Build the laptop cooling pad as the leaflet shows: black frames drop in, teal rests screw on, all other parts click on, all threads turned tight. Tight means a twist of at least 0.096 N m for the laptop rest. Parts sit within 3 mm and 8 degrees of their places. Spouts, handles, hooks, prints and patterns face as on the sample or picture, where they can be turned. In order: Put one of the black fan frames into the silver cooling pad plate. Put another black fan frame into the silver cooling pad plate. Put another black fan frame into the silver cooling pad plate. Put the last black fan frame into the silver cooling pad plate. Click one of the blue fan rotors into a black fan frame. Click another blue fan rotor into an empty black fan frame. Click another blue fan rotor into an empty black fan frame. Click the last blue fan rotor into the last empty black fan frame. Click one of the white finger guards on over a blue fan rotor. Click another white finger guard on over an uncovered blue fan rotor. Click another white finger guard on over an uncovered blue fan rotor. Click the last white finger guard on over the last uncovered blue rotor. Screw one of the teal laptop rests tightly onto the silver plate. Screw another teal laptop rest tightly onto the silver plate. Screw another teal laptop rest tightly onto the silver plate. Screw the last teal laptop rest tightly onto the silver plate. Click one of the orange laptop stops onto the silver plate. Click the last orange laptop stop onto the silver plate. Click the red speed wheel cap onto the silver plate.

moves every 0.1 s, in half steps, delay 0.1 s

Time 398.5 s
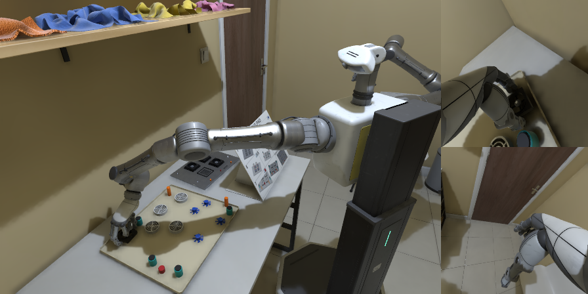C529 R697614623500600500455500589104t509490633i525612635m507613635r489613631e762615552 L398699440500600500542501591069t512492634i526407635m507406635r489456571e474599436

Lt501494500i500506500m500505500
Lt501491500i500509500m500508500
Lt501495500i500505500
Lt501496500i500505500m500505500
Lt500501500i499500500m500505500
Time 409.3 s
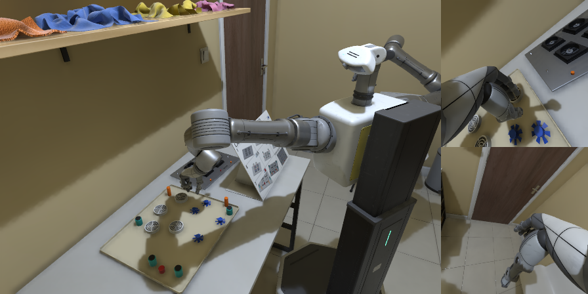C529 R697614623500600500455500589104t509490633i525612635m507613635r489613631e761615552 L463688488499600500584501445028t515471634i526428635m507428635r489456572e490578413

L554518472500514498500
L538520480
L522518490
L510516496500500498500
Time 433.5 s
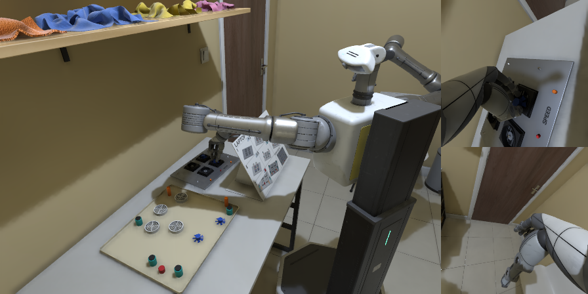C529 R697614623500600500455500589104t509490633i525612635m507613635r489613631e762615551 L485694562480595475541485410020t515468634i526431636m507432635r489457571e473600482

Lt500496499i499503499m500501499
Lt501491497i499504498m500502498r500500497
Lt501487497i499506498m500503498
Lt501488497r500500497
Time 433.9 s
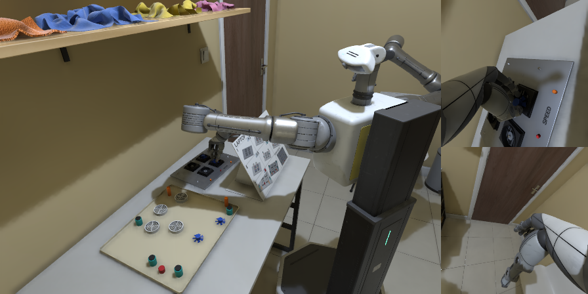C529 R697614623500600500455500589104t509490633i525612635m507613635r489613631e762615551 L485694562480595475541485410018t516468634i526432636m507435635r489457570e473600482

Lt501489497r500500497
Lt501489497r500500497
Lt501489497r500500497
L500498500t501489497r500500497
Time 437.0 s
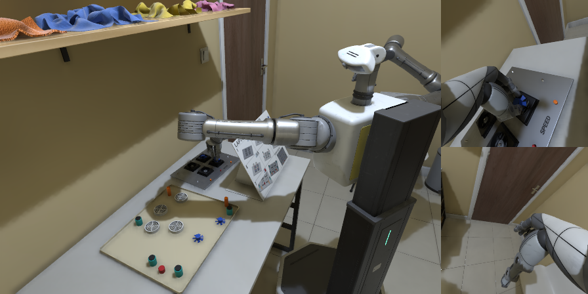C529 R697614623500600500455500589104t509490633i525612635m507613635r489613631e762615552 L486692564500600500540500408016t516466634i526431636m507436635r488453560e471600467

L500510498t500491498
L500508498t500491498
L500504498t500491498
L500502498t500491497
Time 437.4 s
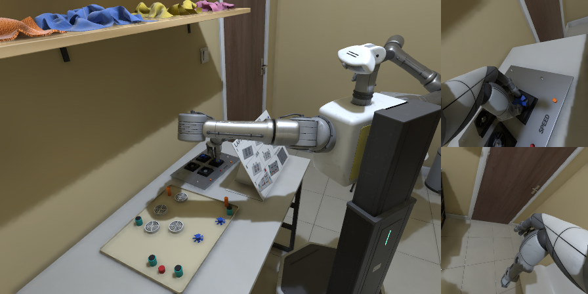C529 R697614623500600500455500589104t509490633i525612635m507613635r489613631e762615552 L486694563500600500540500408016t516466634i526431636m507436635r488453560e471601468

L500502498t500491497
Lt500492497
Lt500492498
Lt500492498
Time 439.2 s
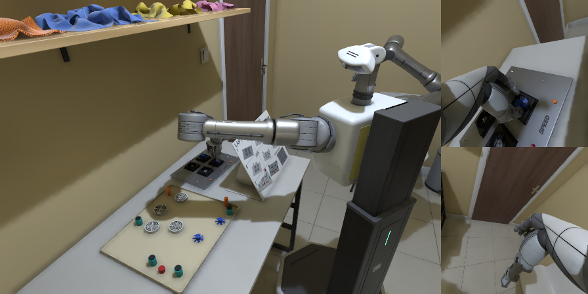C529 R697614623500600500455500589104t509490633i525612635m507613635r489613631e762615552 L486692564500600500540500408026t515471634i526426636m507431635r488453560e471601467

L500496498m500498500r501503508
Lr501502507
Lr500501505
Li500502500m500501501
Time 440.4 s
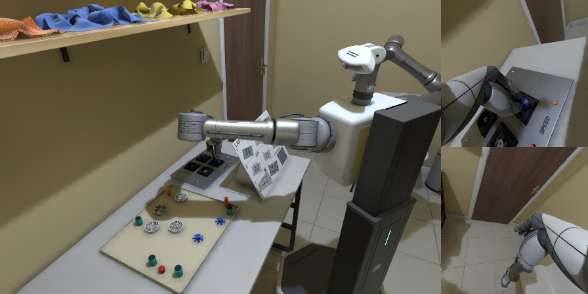C529 R697614623500600500455500589104t509490633i525612635m507613635r489613631e762615552 L486691564500600500541500409006t517461635i526439636m507438635r490457571e471600467

L500504498t500499500i499500500m500501500r499500500
L500508498i500498501m500499501r500500501
L500510498i501497501r500500502
L500516496t499505501
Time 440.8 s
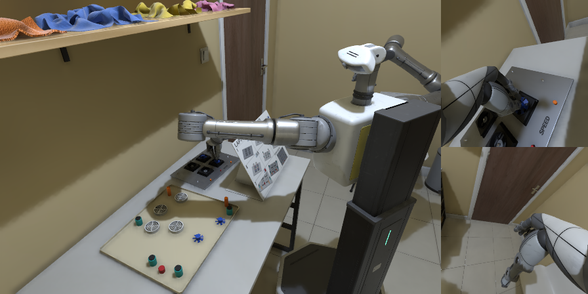C529 R697614623500600500455500589104t509490633i525612635m507613635r489613631e762615552 L486692564500600500541500409000t518456633i525440635m507441635r489457571e471601467

L500522496m500497501e500506510
L500526496t499505501
L500530496t499506502
L500534496t499507502m501496502
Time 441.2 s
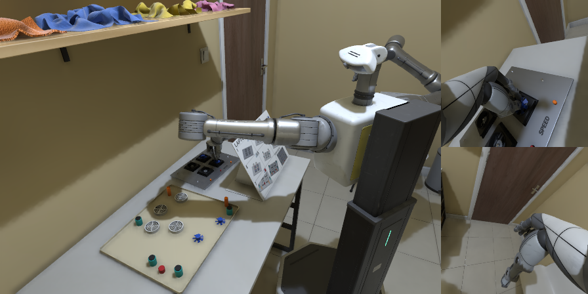C529 R697614623500600500455500589104t509490633i525612635m507613635r489613631e761615552 L486693564499600501541501409000t518456633i526439635m506441634r489457571e471600468

L500536496t499501501i499502500m500499501r500500499
L500538496t500494498i499505498m500502499r500500497
Lt501488496i498508497m500506498
Lt501488495r500500497
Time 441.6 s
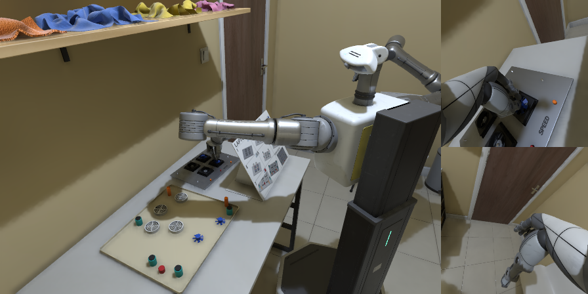C529 R698614623500600500455500589104t509490633i525612635m507613635r489613631e761614552 L486693564499600500541500409000t518455632i525442634m506442633r489457570e471601469

Lt501488496r500500497
Lt500490497r500500497
L498532500t500491497i499506498m499501499
L498512500t499497499i500501499m500496500r500499500
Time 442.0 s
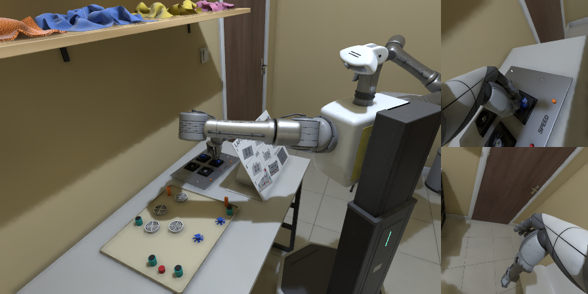C529 R698614623500600500455500589104t509490633i525612635m507613635r489613631e761614552 L486693563500600500541500409000t518454632i525441635m507446633r489457566e471601468

L496490496t498508501i500493500m500488502r500500503
L482476478500498500500t497517503i501487501m501483503r500500505
L466468452502494500500t497517503i501487501r500501505
L456474428502486500500r500500503
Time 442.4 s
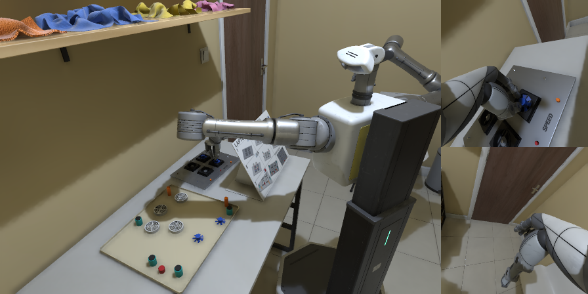C529 R697615624500600500455500589104t509490633i525612635m507613635r489613631e762615552 L483690561500600499542499409015t516464633i526432635m507432635r489457569e471599466

L448484414500478500500i500497500
L444492410500474500500t500502500
L446496410500472500500
L452496408500468500500
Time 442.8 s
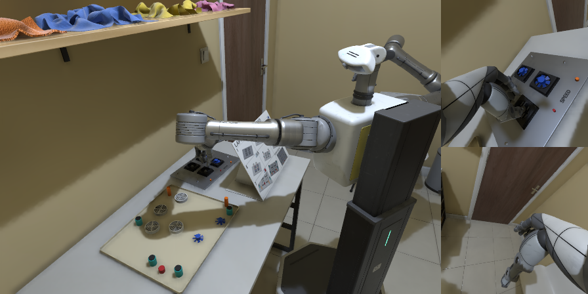C529 R697614623500600500455500589104t509490633i525612635m507613635r489613631e762615552 L472687542500600500556500417027t515471634i526427635m507428635r489457571e472593449

L458498406500466500500
L464498406498464500500
L468498408498464500500
L474500410498464500500
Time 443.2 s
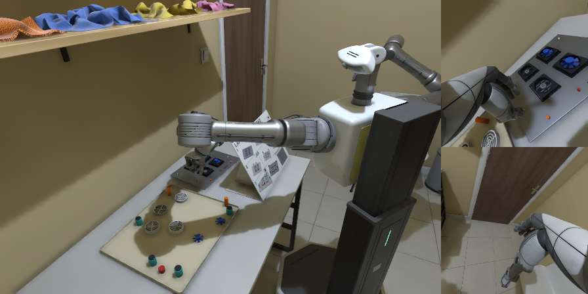C529 R697614623500600500455500589104t509490633i525612635m507613635r489613631e762615552 L463687522500600500576500435027t515471634i526427635m507428635r489457571e477588434

L478502412498464500500
L484500414500466500500
L488498412500466500500
L492498412498464500500
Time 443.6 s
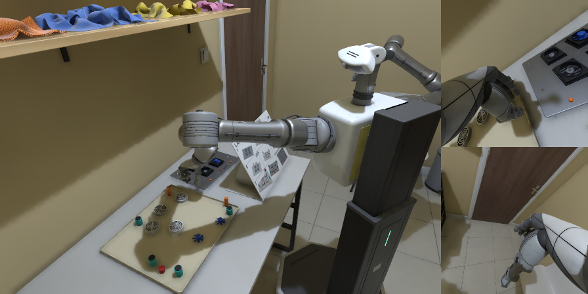C529 R697614623500600500455500589104t509490633i525612635m507613635r489613631e761615552 L458687503500600501590500457027t515471634i526427635m507428635r489457571e482583424

L496500412498464500500
L498500410498464500500
L502500408498464500500e528484464
L508500406498464500500
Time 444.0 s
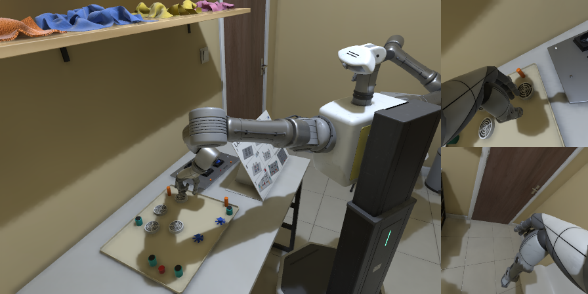C529 R697614623500600500455500589104t509490633i525612635m507613635r489613631e761615552 L457687483500600500599500484027t515471634i526427635m507428635r489457571e488578416

L514500402500466500500
L518500398500466500500
L522502398498468500500
L526506400498470500500e538480468
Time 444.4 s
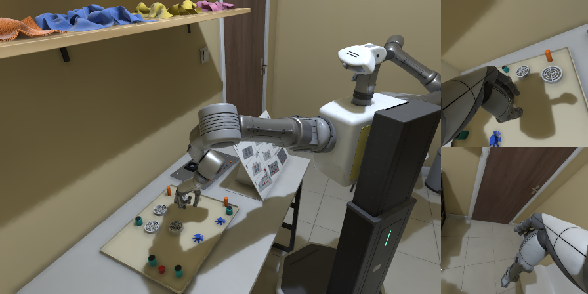C529 R697614623500600500455500589104t509490633i525612635m507613635r489613631e761614552 L460687462500600501599500510027t515471634i526427635m507428635r489457571e496573407

L530508402498472500500e538484468
L530510412500476500500
L528514426500482500500
L524516444498490500500
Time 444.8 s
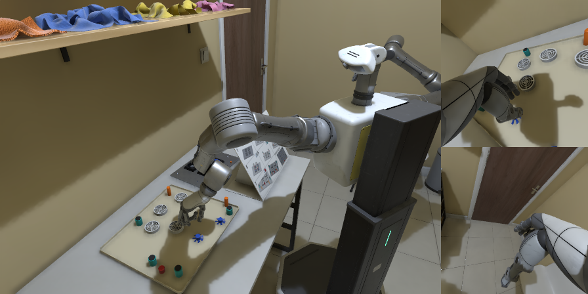C529 R697614623500600500455500589104t509490633i525612635m507613635r489613631e761614552 L466689442500600501596500529027t515471634i526427635m507428635r489457571e505569401

L518518460498496500500
L510518476
L504516490
L502510496
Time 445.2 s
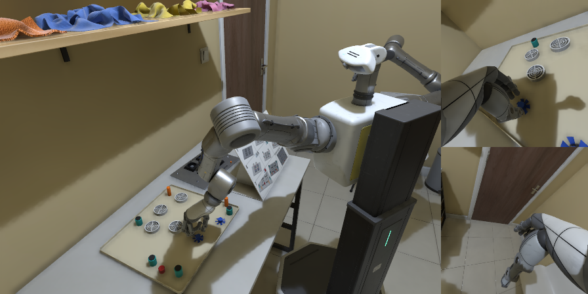C529 R697614623500600500455500589104t509490633i525612635m507613635r489613631e761614552 L469693434499600500595500532027t515471634i526427635m507428635r489457571e506568400

L500506498
hold
hold
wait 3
L502500500
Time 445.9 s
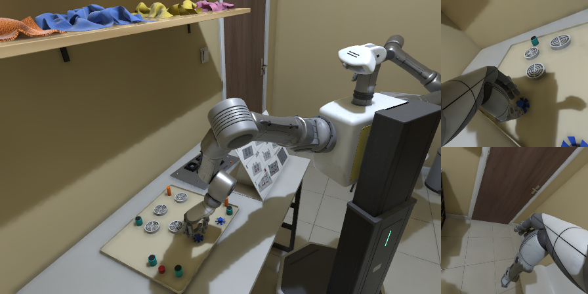C529 R697614623500600500455500589104t509490633i525612635m507613635r489613631e761614552 L469694434500600500595500532027t515471634i526427635m507428635r489457571e504569401

hold
hold
hold
L502506498
L502514498
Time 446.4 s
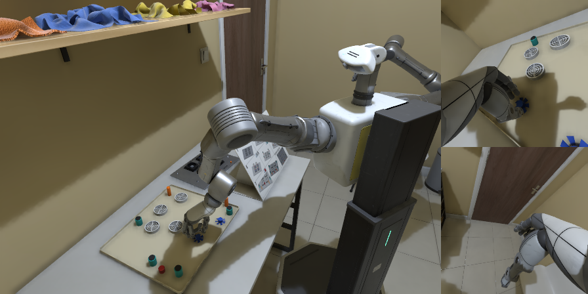C529 R697614623500600500455500589104t509490633i525612635m507613635r489613631e761614552 L469694434500600500595500532027t515471634i526427635m507428635r489457571e504569401

L500516498
L500514498
L502510498
L502506498
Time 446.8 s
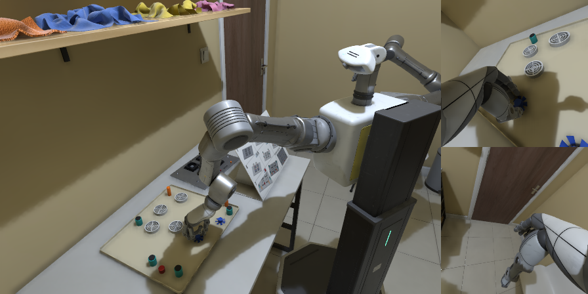C529 R697614623500600500455500589104t509490633i525612635m507613635r489613631e761614552 L469698434500600500595500532027t515471634i526427635m507428635r489457571e501571403

L500502498500498500500
hold
L502500498
L502500498
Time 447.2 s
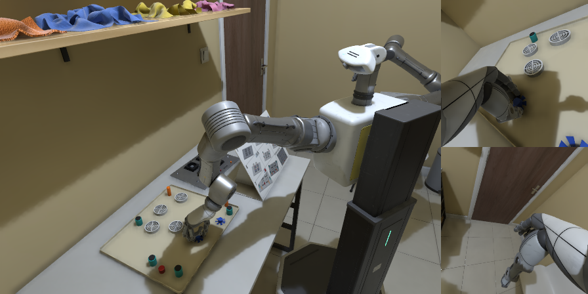C529 R697614623500600500455500589104t509490633i525612635m507613635r489613631e761614552 L470699434500600500594500533027t515471634i526427635m507428635r489457571e500572403

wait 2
Lt501496500i500503500m500504500
Lt501495500i500507500m500505500
Lt501495500i500505500m500505500
Lt501496500i500505500m500506500
Lt501496500i500505500m500505500
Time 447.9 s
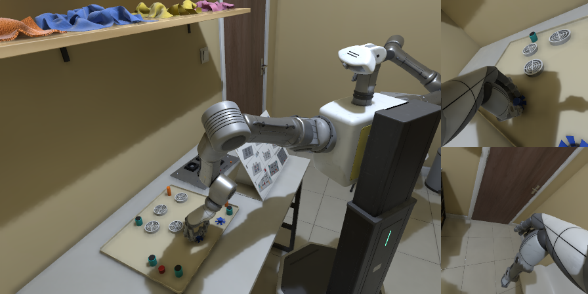C529 R697614623500600500455500589104t509490633i525612635m507613635r489613631e761614552 L470699434500600500594500533018t516467634i526433635m507432635r489457571e500572403

hold
Lt500497499i499501499m499501499
Lt501492498i499501499m499503498r500500498
L500498500t501488496i499503498m499505497r500500497
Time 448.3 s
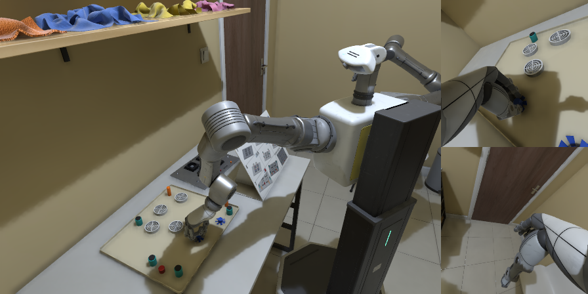C529 R697614623500600500455500589104t509490633i525612635m507613635r489613631e761614552 L470699434500600500594500533014t516466635i526436636m507435636r489457571e500572403

L500484502t501489497r500500497
L498466506t501490497i499506498m500506498r500500497e530484478
L494454520500502500500t500490497r500500497
L488450540t500490497r500500497
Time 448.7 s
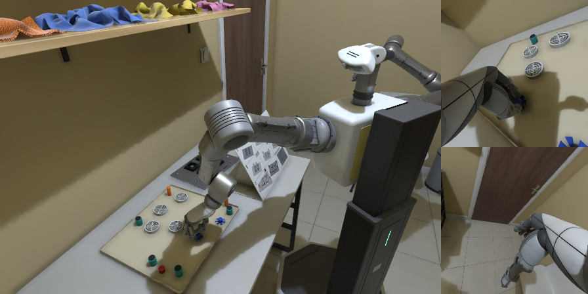C529 R697614623500600500455500589104t509490633i525612635m507613635r489613631e761614552 L469695435500600500594500533012t516464634i526435635m506435635r489457568e503570401

L480456566t500490497r500500497
L472464588502502500500t500490497r500499497
L470476598502504500500t500490497r500499497
L472486600500504500500t500490497r500499497
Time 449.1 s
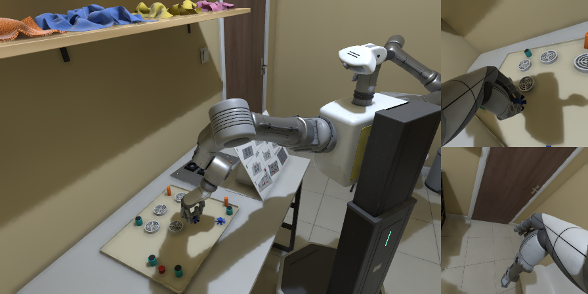C529 R697614623500600500455500589104t509490633i525612635m507613635r489613631e761614552 L465685449500600500595500532012t516464634i526435635m506436635r489456564e503570402

L474492602500504500500t500490497
L478496602500504500500t500490497r500499498
L480498602502504500500t499490497
L482500602502506500500t499490497r500498499
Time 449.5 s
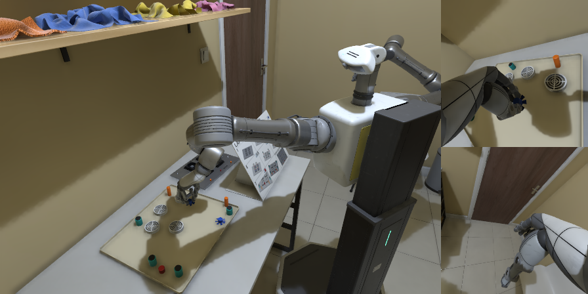C529 R697614623500600500455500589104t509490633i525612635m507613635r489613631e761614552 L459683471500600499596500529012t516464634i526435635m506436635r489455561e490577413

L484500604t499490497i499505499
L486498604500504502500t499490497
L486498604500504502500t499490497e460530582
L488498604502504500500t499490497
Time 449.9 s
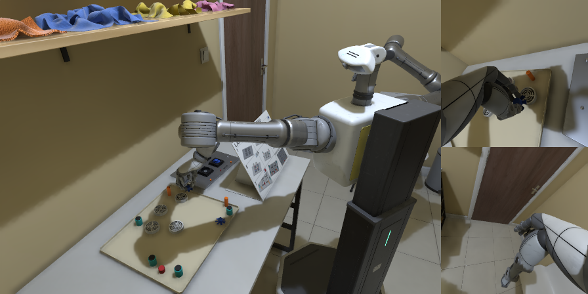C529 R697614623500600500455500589104t509490633i525612635m507613635r489613631e761615552 L455684495500600499597500526012t516464634i526435635m506436635r489453560e479586429

L492498604502506500500t499490497
L494500602t499490497
L496500604500504502500t499490497
L498500604500504502500t499490497
